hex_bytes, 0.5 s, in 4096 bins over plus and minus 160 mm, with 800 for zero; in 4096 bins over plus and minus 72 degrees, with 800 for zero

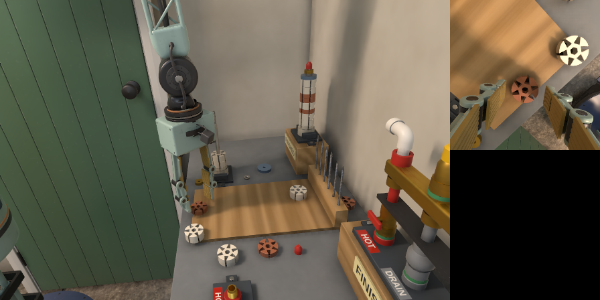R -119 476 647, 0 100 0, -77 0 -64, 64. Base. Camera 534, -4 46 89, 100 9 0

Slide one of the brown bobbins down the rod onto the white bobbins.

8057FE904800800800A23800800800
